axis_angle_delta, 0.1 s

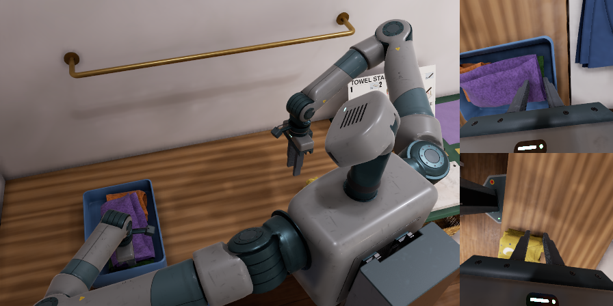R 427 -165 1012, -5 2 -100, 98 -20 -5, 35. L 494 424 868, 18 -6 -98, -94 28 -19, 38. Base. Camera -268 512 2099, 58 -36 -73, -52 -85 0

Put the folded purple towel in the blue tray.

right rotation: 0.97 0.12 -0.20 0.1
left position: 0.1 -0.1 1.9; rotation: 0.82 0.57 -0.01 0.5
base: 0.0 0.0 0.0
